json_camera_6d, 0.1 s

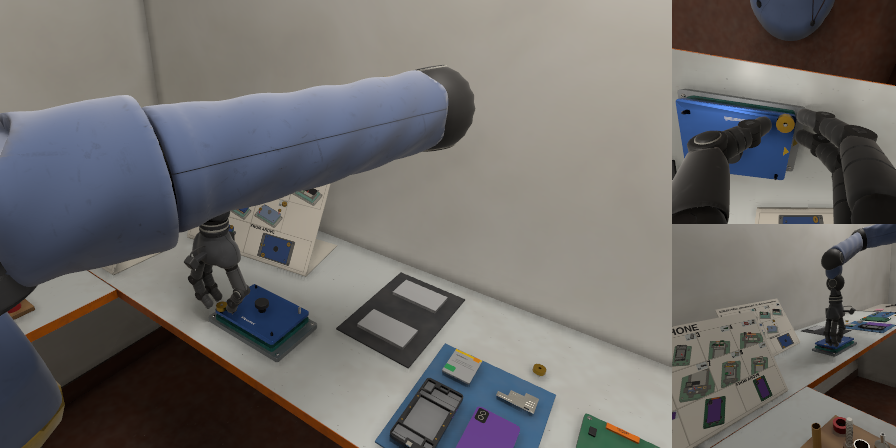R -255 171 995, -4 88 47, -86 -26 43, 32, tips 0 -28 176, 15 26 178, -15 27 178. Base. Camera 695, 4 -88 -47
{"arm": {"position": [-0.255, 0.171, 0.995], "rotation": [-0.502, 0.387, -0.773, -0.864, -0.262, 0.430], "gripper": 0.032, "thumb": [0.000, -0.028, 0.176], "index": [0.015, 0.026, 0.178], "middle": [-0.015, 0.027, 0.178]}, "base": [0.000, 0.000, 0.000]}

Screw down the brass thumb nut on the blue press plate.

{"arm": {"position": [-0.255, 0.171, 0.995], "rotation": [-0.099, 0.462, -0.881, -0.994, -0.079, 0.070], "gripper": 0.032, "thumb": [0.000, -0.028, 0.176], "index": [0.015, 0.026, 0.178], "middle": [-0.015, 0.027, 0.178]}, "base": [0.000, 0.000, 0.000]}
